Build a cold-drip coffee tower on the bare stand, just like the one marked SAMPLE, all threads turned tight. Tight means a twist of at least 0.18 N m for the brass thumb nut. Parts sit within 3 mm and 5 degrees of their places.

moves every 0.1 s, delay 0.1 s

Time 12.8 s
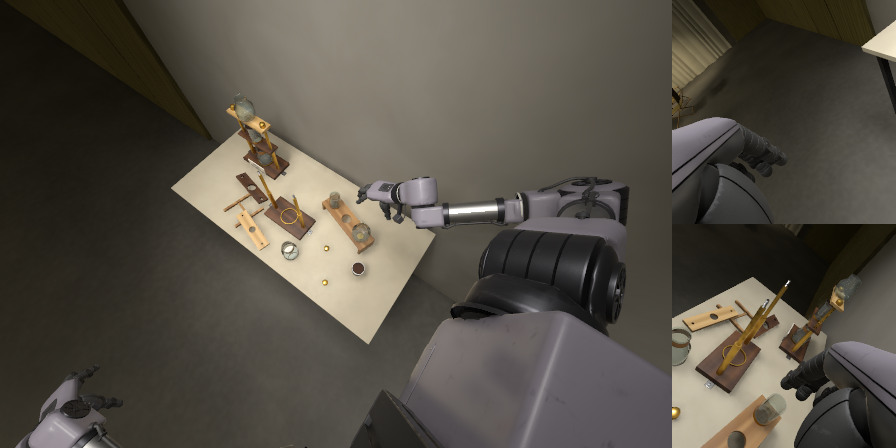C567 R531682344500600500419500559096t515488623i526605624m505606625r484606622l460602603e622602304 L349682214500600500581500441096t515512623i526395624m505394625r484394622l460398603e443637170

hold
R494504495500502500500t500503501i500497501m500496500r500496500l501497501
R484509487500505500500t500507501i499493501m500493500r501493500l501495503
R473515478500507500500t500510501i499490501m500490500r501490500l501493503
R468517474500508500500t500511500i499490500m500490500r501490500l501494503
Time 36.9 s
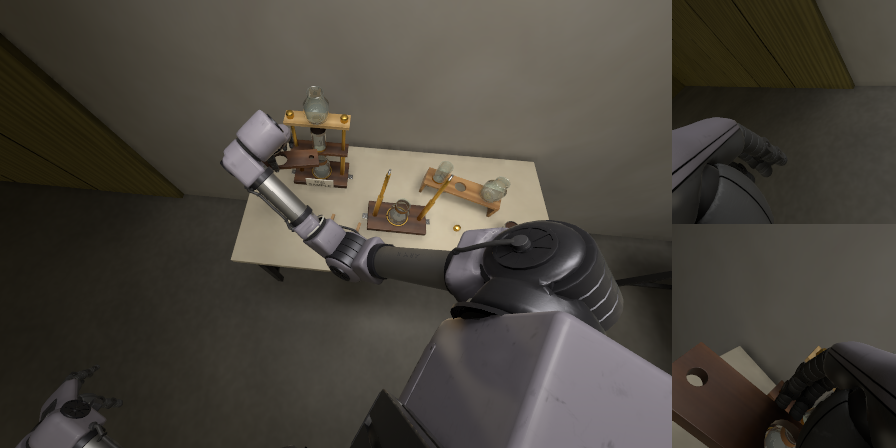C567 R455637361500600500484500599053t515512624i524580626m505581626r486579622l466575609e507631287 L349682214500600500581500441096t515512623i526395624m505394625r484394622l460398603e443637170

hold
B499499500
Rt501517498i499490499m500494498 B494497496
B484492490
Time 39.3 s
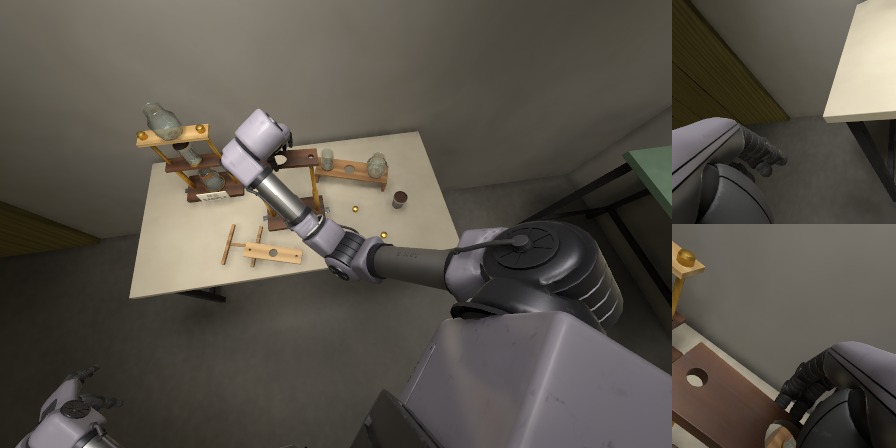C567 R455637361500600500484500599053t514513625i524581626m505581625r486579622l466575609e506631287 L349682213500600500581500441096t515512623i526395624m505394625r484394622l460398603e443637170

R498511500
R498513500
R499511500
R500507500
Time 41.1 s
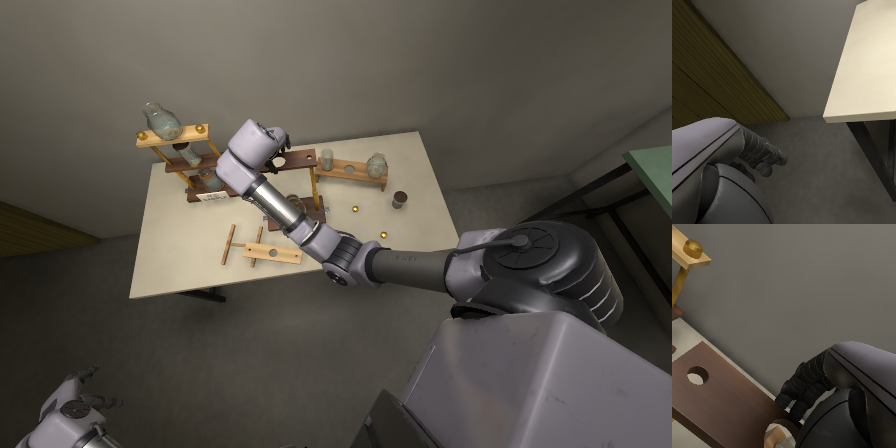C567 R453639361507600505483496598053t516513625i524581626m505581625r486579622l466575609e505631284 L349682214500600500581500441096t515512623i526395624m505394625r484394622l460398603e443637170

R501513500
R501513499t500520497r499499500
R500512500r499499500
R500511501r499499500
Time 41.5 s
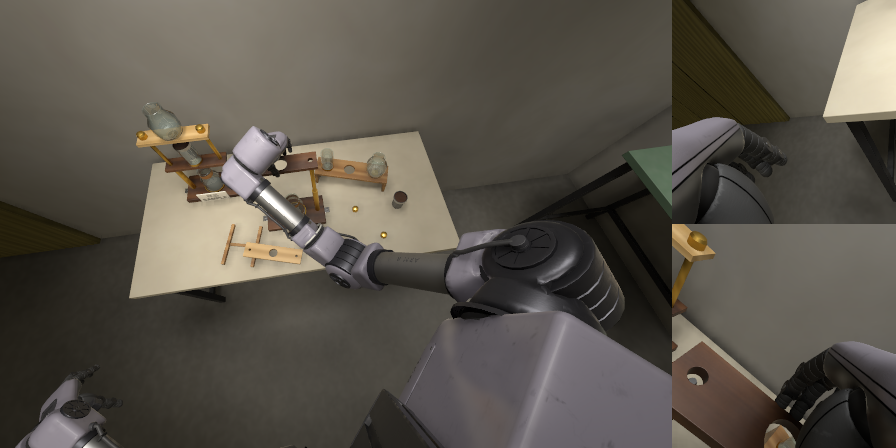C567 R454644361507600506482495598053t515513624i524581626m505581625r486579622l466575609e507633283 L349682213500600500581500441096t515512623i526395624m505394625r484394622l460398603e443637170

R500510501r499499500
R500510500
R500510500
R500509500
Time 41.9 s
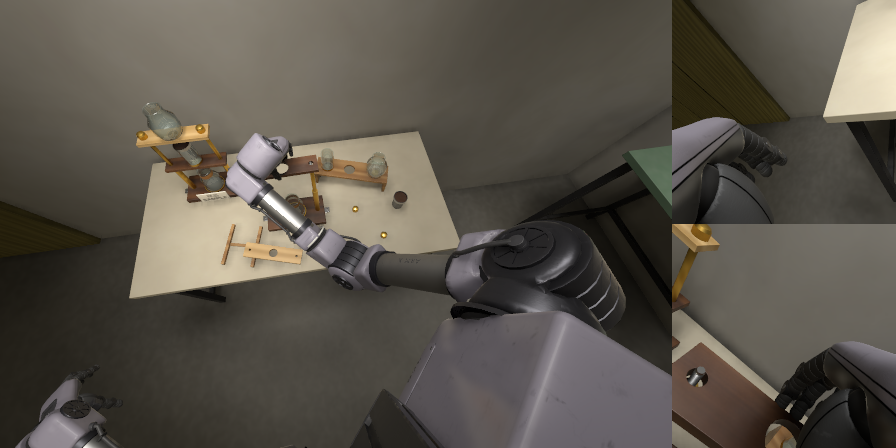C567 R454648361507600506482495598053t514513624i524581626m505581625r486579622l466575609e509634282 L349682213500600500581500441096t515512623i526395624m505394625r484394622l460398603e443637170

hold
R501503500
hold
hold
R501492500
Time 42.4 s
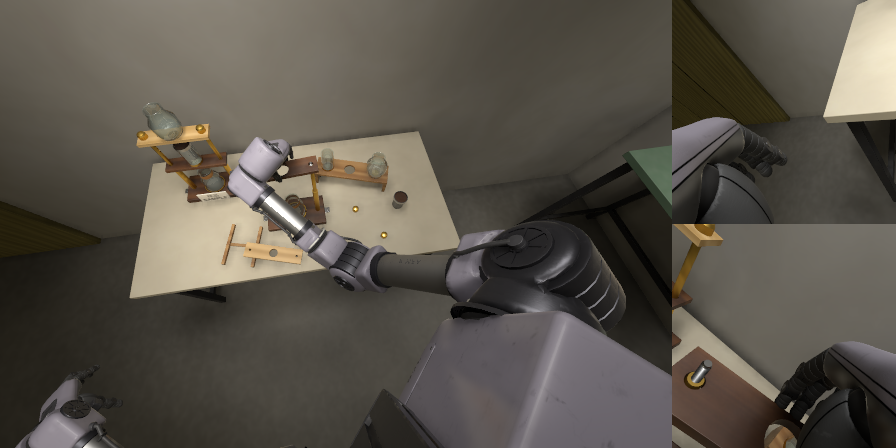C567 R454651361507600506482495598053t514513624i524581626m505581625r486580621l466575609e509635282 L349682213500600500581500441096t515512623i526395624m505394625r484394622l460398603e443637170

R501483500t503520497m500493499r499499501
R501476500500500501500
R500478500
R500486500r499498500
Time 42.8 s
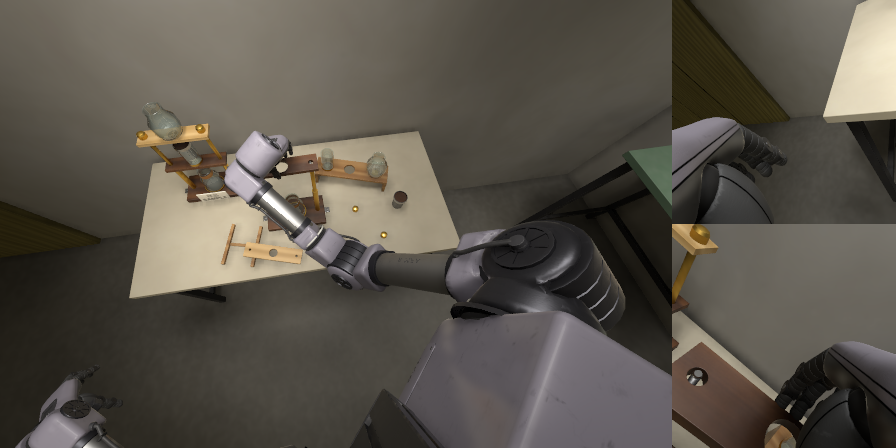C567 R454645361506600506482495598053t515513624i524581626m505581625r486580622l466575609e508633283 L349682214500600500581500441096t515512623i526395624m505394625r484394622l460398603e443637170

hold
R500499500
hold
hold
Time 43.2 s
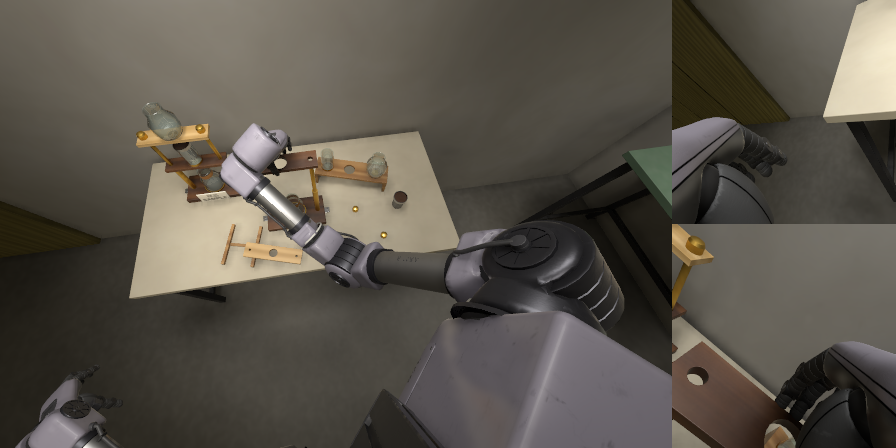C567 R454642361506600506482495598053t515513624i524581626m505581625r486580622l466575609e506632284 L349682213500600500581500441096t515512623i526395624m505394625r484394622l460398603e443637170

hold
R500501500
R499503499t501520497i500488499r499498500
R499507499
R499510500
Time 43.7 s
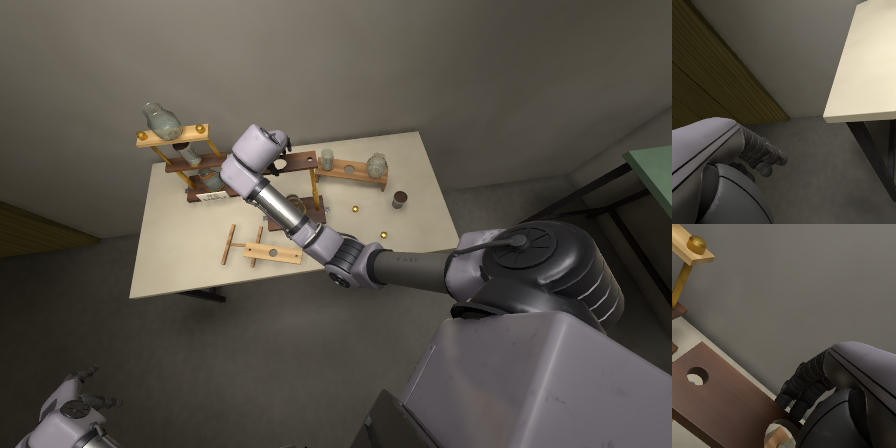C567 R454642361506600506482496598053t515513624i524581626m505581625r486580622l466575609e506632283 L349682213500600500581500441096t515512623i526395624m505394625r484394622l460398603e443637170

R500511500
R500510500
R500510500
R500510500
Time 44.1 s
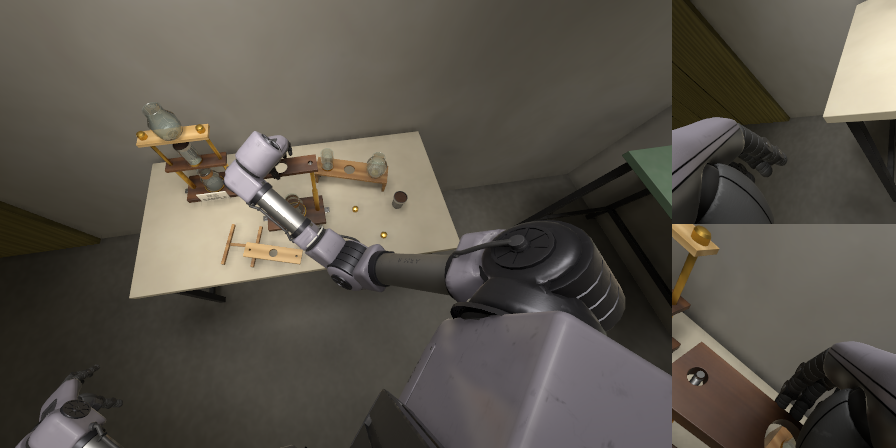C567 R453647360506600506482496598053t515513624i524581626m505581625r486580622l466575609e508634283 L349682213500600500581500441096t515512623i526395624m505394625r484394622l460398603e443637170

R500510500
R500508500
R500505500
R500502500t501519497i500489498r500497499
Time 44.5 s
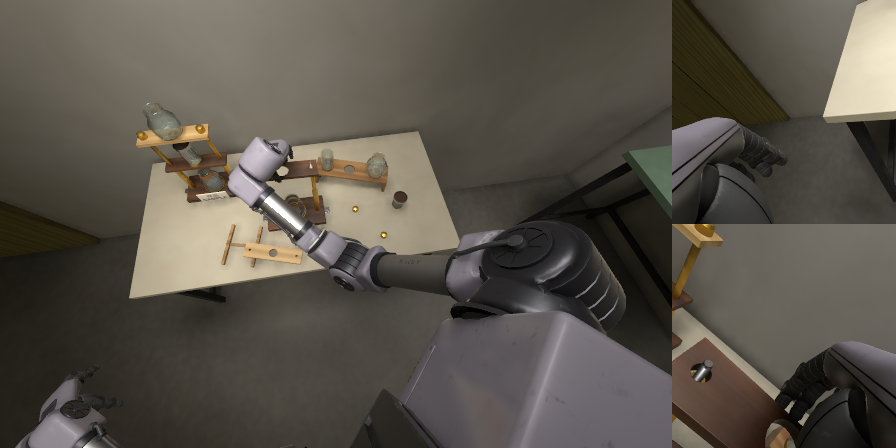C567 R454651361506600506482496598053t515513624i524581626m505581625r486578622l466575609e509635282 L349682214500600500581500441096t515512623i526395624m505394625r484394622l460398603e443637170

hold
hold
R500491500
R500482500
R499476500
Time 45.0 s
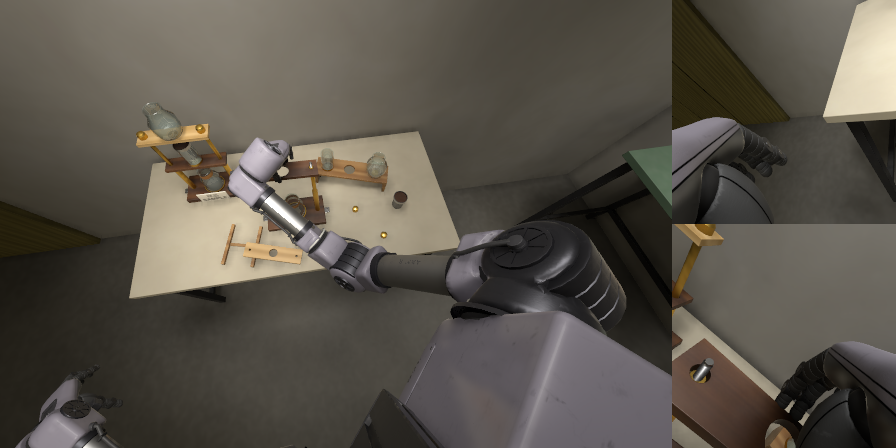C567 R454650360506600506482496598053t515513624i524581625m505581625r487577621l466575609e509635282 L349682213500600500581500441096t515512623i526395624m505394625r484394622l460398603e443637170

R500478500
R499485500i500489499r500498500
hold
Rt503517498i500489499m500498500
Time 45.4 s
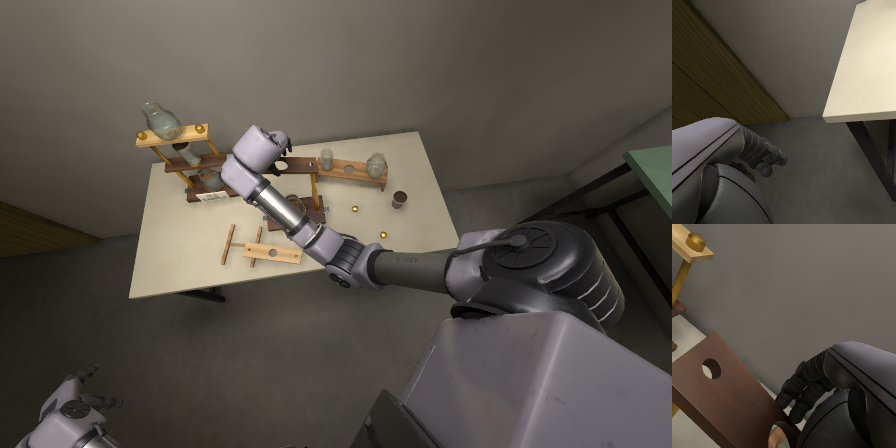C567 R454642361506600506482496598051t513514624i524581625m505578625r487575621l466575609e506633283 L349682213500600500581500441096t515512623i526395624m505394625r484394622l460398603e443637170

Rt503515498i500489499r500499500
Rt503514498i500489499m500498500r500499500
R498499500501500497500t503513498i500489499
R497499499503501494500i500489499r500499500
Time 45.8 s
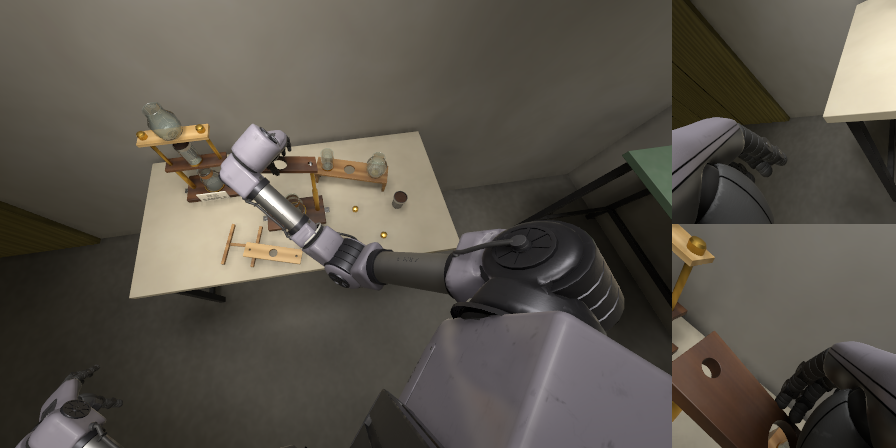C567 R454642361506600506482495598051t514514624i524582625m505579625r487574621l466575609e506632283 L349682213500600500581500441096t515512623i526395624m505394625r484394622l460398603e443637170

R497499499503501493500i500489499
R496499499504501493500
R496499499504501493500
R496499499504501492500
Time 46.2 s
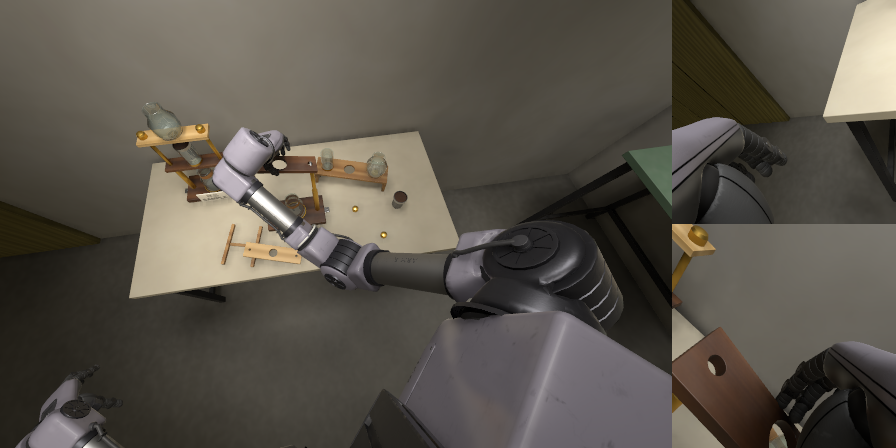C567 R453642360515598510483493598051t514514624i524582625m505578625r487573621l466575609e504631282 L349682213500600500581500441096t515512623i526395624m505394625r484394622l460398603e443637170

R496499499503500492500t503513499m500499500
R496499499503500493500i500490499r500501500
R496499499503500496500i500490499
R497501500i500490499
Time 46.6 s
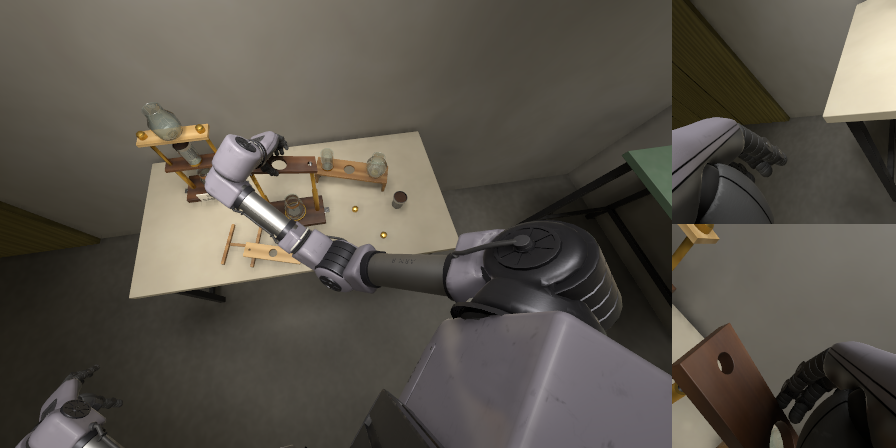C567 R453642360526595514483490598051t514514624i524582625m505578625r487573621l466575609e501629281 L349682213500600500581500441096t515512623i526395624m505394625r484394622l460398603e443637170

R498505500t502511499m500498499r500499500
R498508500
R499510500i500491500m500499500
R499511500i500491499m500501500r500501500
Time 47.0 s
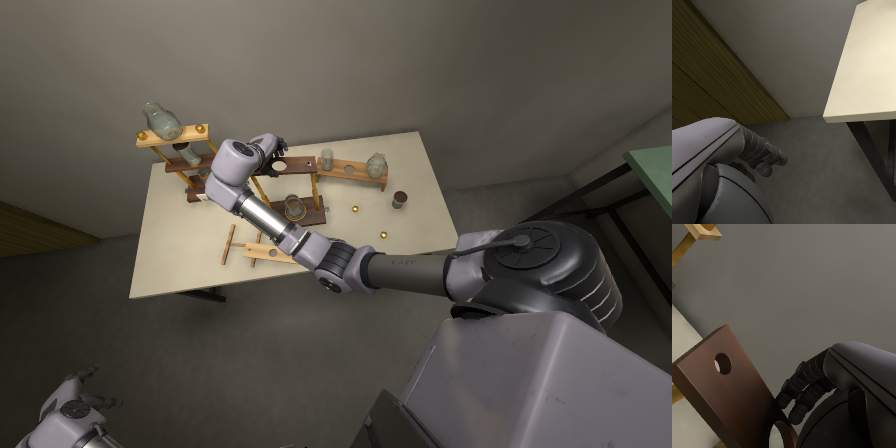C567 R452644360528595516483489598051t514514624i524582625m505577625r487573621l466575609e501629280 L349682214500600500581500441096t515512623i526395624m505394625r484394622l460398603e443637170

R500511500
R500511500t500498500i500501500m500501500r500506500l499504500
R500510501m500501501
R501511501t500497500i500505501
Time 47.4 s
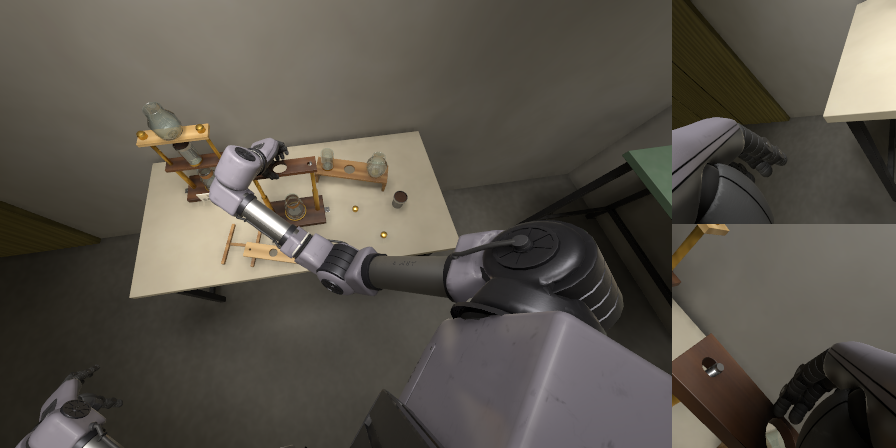C567 R452647360527595516483489598043t515518624i523573624m505577625r487575621l466575609e502630280 L349682213500600500581500441096t515512623i526395624m505394625r484394622l460398603e443637170

R500500500500500500500i501507501
Ri501509502
Rt501501501i501510502
Ri500501501
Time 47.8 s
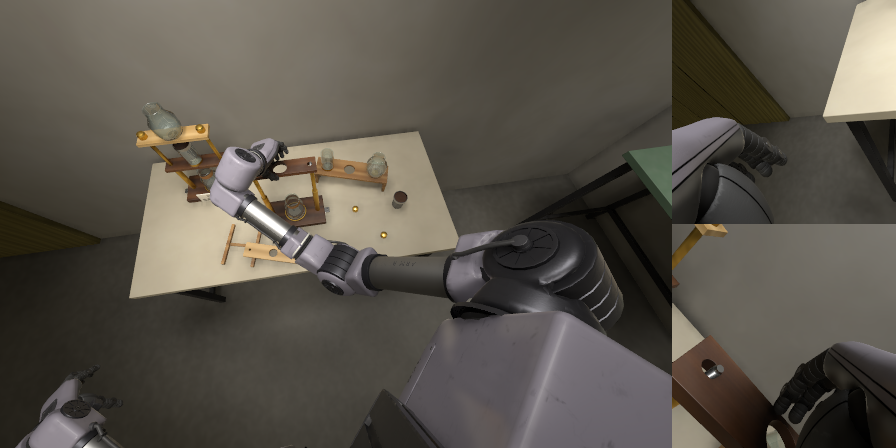C567 R452647360527595517483488598049t515514624i523578625m505578626r486578621l465578609e502630279 L349682213500600500581500441096t515512623i526395624m505394625r484394622l460398603e443637170

Rt500501500i500498500
Rt500500499i500498500m500501500r500501500l500502500
Rt500496499i500503499m500505499r500505500l499505500
R500499500t500492500i501507500m500508500r499508500l498508500
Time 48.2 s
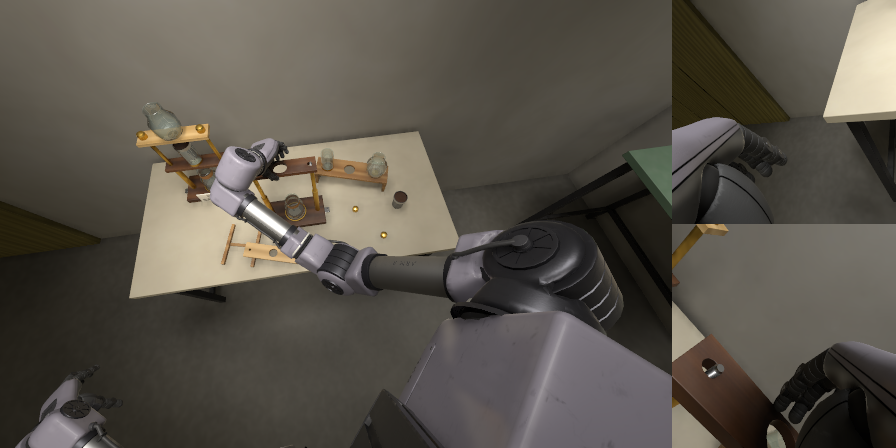C567 R452648360527595516483488598049t515514624i523579626m505578626r486579621l465579609e502630280 L349682213500600500581500441096t515512623i526395624m505394625r484394622l460398603e443637170

R500498500t500490500i501510500m500510500r499510500
hold
hold
hold
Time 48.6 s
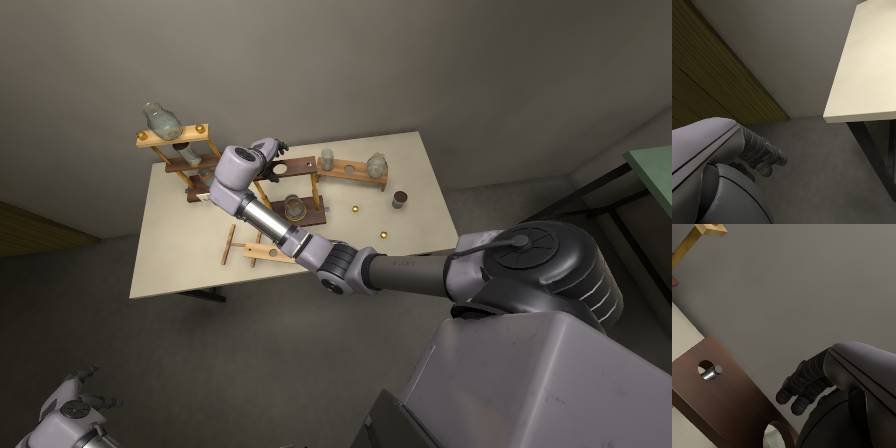C567 R452647360527595516483488598069t515505624i524589626m505589625r485589621l464587609e502630280 L349682213500600500581500441096t515512623i526395624m505394625r484394622l460398603e443637170

R501500500497500502500
R502502502494500506500
R503502504491501508500
R503503503490501509500
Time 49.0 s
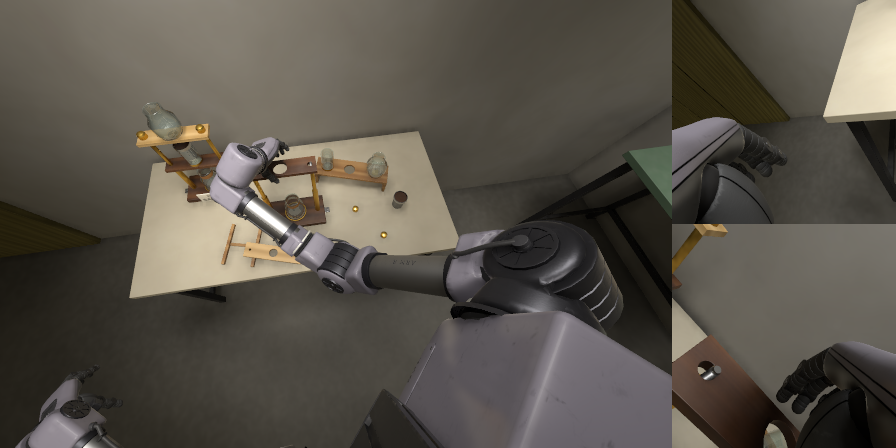C567 R452647360523596513483491598071t515504624i524590626m505590625r485590621l464587609e503630281 L349682213500600500581500441096t515512623i526395624m505394625r484394622l460398603e443637170

R502502503490500509500
R503503503490500509500
R503502503490501509500
R503502503490501509500
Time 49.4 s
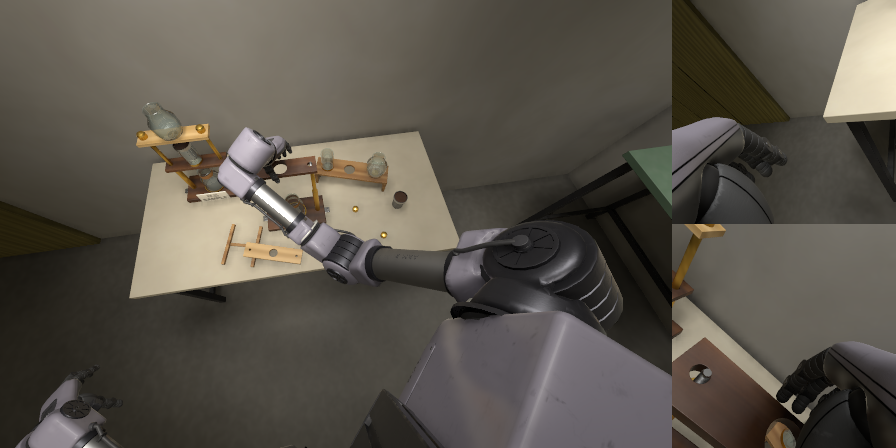C567 R453649361511599498484503599071t515504624i524590626m505590625r485590621l464587609e506631286 L349682213500600500581500441096t515512623i526395624m505394625r484394622l460398603e443637170

R502502503492501506500
R501502502496500503500
R500500500
hold
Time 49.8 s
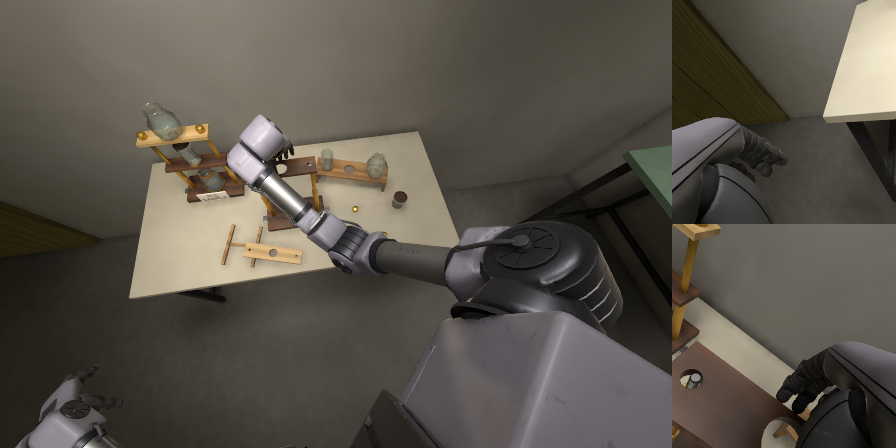C567 R453649362502599488484513598071t515504624i524590626m505590625r485590621l464587609e508631291 L349682214500600500581500441096t515512623i526395624m505394625r484394622l460398603e443637170

Rt500503500i500501500r500499500l500501500
R500501499504500501500t500506500i500498499m500496500r500495500l501496500
R500501498511500502500t500507500i499494499m500493500r501492500l501495500
R500501496511500502500t500506500i499491500m500490500r501494500
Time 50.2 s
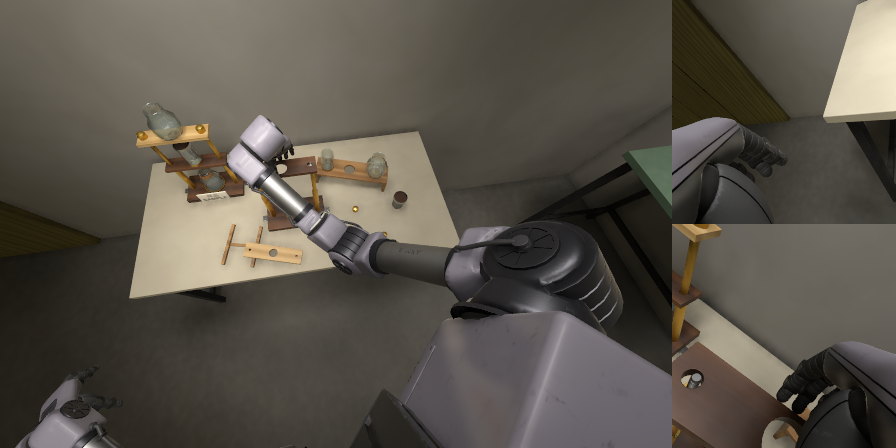C567 R453649362502599490484511598068t515506624i524589626m505589625r486588621l464586609e509632290 L349682214500600500581500441096t515512623i526395624m505394625r484394622l460398603e443637170

R501501497506500501500t500505500i499494500m500495500r500495500l501496500
Rt500504500i499495500m500495500r500495500l501496500
R500500501t500508500m500498500r501495500l501495500
Rt501522497i499490499m500495499r500498500
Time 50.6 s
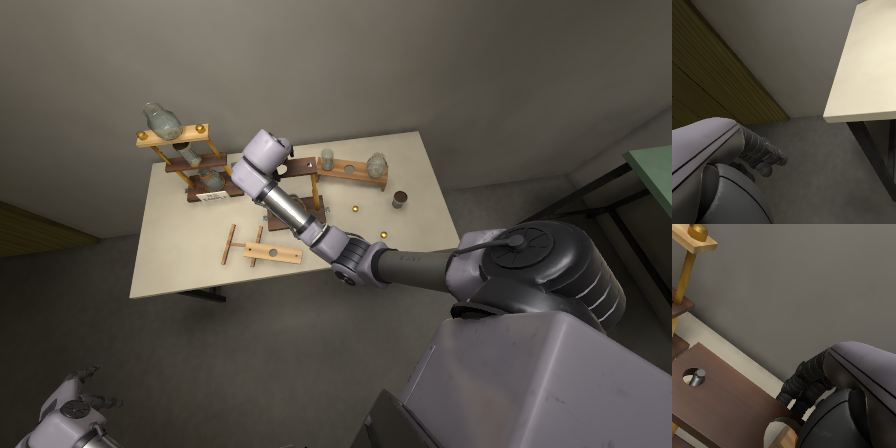C567 R453650361500600500484500599056t515511624i524581625m505581626r486581621l465580609e510635285 L349682214500600500581500441096t515512623i526395624m505394625r484394622l460398603e443637170

Rt502536492i499484498m500492498r500496500
Rt503536492i499483498m500491498
Rt503533492i499482497m500489497l500499500
Rt503529494i499483498m500489498l500498500
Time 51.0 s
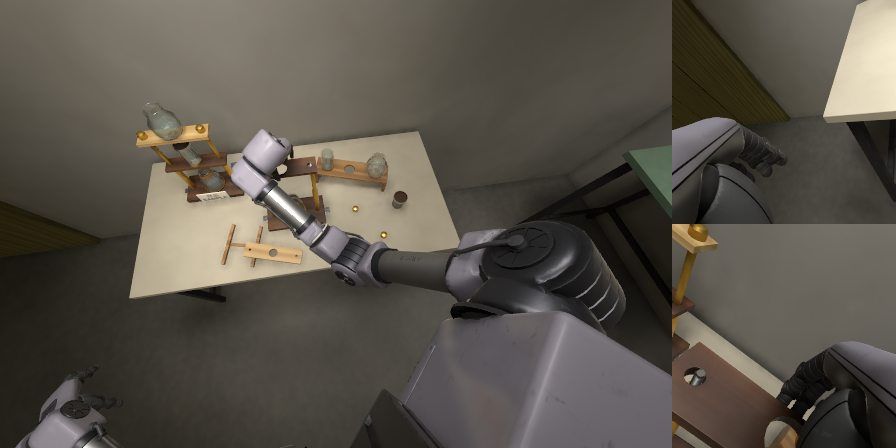C567 R453650361500600500484500599052t515514624i524581625m505581625r486581622l466577609e510635285 L349682213500600500581500441096t515512623i526395624m505394625r484394622l460398603e443637170

Rt502525495i499486498m500490498r500496499
R501499500t502522497i499488499m500492499
R501497500t502518497i499490499m500493499r500497500
R502496499t501516498i499491499m500494499
R502497499t501515498i499492499r500498500
Rt501514498
